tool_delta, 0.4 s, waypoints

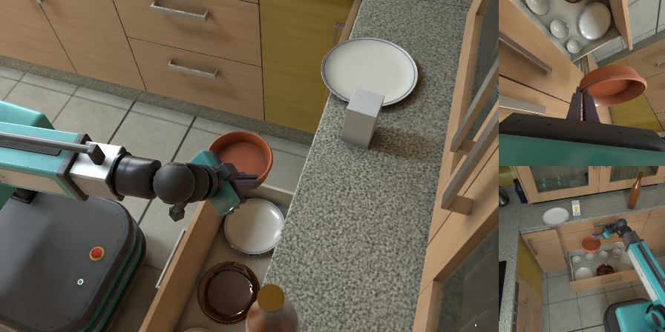R -43 884 517, 48 76 44, -51 -17 85, 5. Camera 1457, -5 84 53, 100 6 0

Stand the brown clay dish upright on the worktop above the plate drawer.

R400455374513495518495
